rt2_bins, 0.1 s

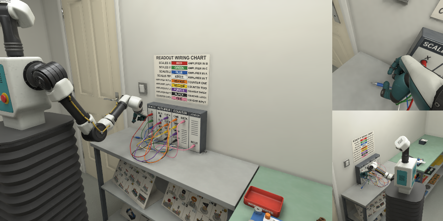R 565 -211 138, 5 41 -91, 100 -9 1, 11, tips 17 28 106, 18 64 107, 6 43 74, -10 40 66, -21 39 59. Base. Camera -533 -979 595, 86 42 -28, 43 -90 -2

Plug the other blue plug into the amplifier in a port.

0 128 130 113 131 129 126 228 128 125 129 128 132 129 128 128 130 128 128 129 127 127 129 128 128 128
